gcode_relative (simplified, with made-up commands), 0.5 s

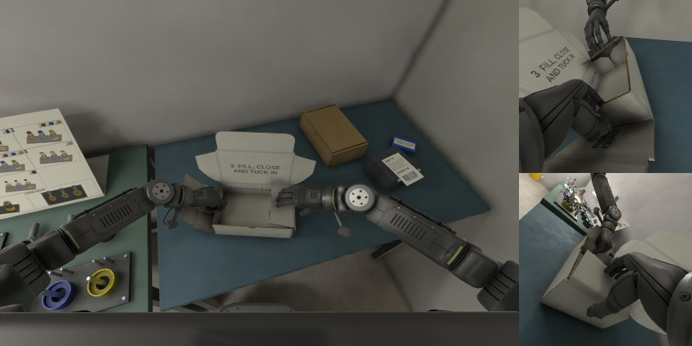R 409 -93 90, 16 35 -92, 20 91 37, 66, tips 13 1 105, 18 79 105, 3 81 105, -11 82 102, -23 81 90. L 425 129 39, -1 -23 -97, -33 92 -22, 0, tips 10 -33 88, 16 -45 91, 5 -37 53, -9 -36 47, -18 -35 43. Base. Head 0 56. Camera 119 -1 704, 56 0 -83, 0 -100 0

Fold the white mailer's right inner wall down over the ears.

T1 G91 G1 X5.8 Y7.0 Z-25.5 A-6.8 B-8.4 C5.9 S50.0
T1 M100 (thumb) 0.2 10.8 0.2
T1 M100 (index) -0.3 -13.1 1.0
T1 M100 (middle) -0.2 -5.0 -0.3
T1 M100 (ring) 0.0 -8.4 0.0
T1 M100 (little) 0.5 -7.6 2.4
